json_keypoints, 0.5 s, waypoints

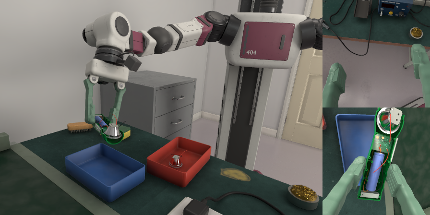R 623 -450 792, 43 3 -90, 63 -72 28, 32. L 532 227 875, 64 -32 -69, -21 -95 25, 100. Camera 1059 -255 966, -95 -14 -30, -16 99 5
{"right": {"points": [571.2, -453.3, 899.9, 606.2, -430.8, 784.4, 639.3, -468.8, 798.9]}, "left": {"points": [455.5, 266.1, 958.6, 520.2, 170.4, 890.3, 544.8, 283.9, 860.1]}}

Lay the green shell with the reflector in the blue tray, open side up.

{"right": {"points": [578.4, -458.8, 901.5, 616.5, -439.5, 787.3, 645.4, -468.6, 800.1]}, "left": {"points": [455.4, 266.5, 958.5, 520.0, 170.8, 890.3, 544.7, 284.2, 860.0]}}
